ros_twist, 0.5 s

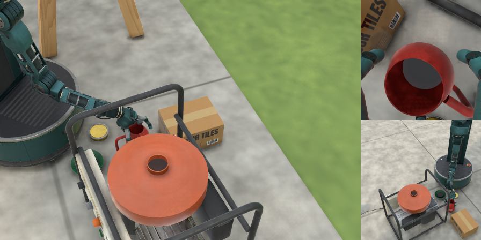R 543 89 129, 34 7 -94, -63 -72 -28, 129, tips 0 -73 152, 62 36 152, -64 37 152. Camera 1221 -1034 1736, -25 61 -76, 92 39 1

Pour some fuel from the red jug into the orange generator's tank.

twist: {linear: {x: 0.000, y: 0.000, z: 0.000}, angular: {x: 0.00, y: 0.00, z: 0.00}}
gripper: {position: 0.112}
thumb: {thumb_x: 0.000, thumb_y: 0.009, thumb_z: 0.001}
index: {index_x: -0.015, index_y: -0.009, index_z: 0.000}
middle: {middle_x: 0.017, middle_y: -0.009, middle_z: 0.001}
